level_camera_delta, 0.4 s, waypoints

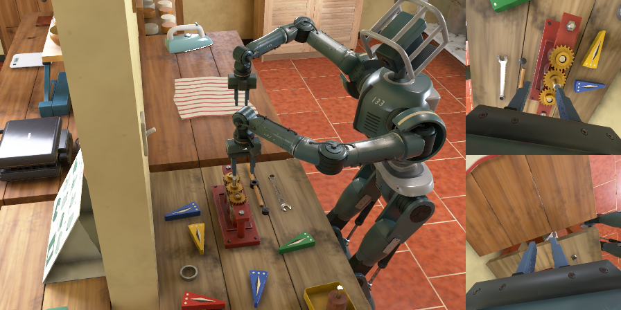R 43 1049 1831, -1 100 0, 100 1 5, 28. L 44 1071 1405, 0 100 -1, -98 0 -19, 51. Base. Camera 1269, 0 58 81, 100 -1 0

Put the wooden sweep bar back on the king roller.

R500501500500500500501 L520530580501501501500 B501500500
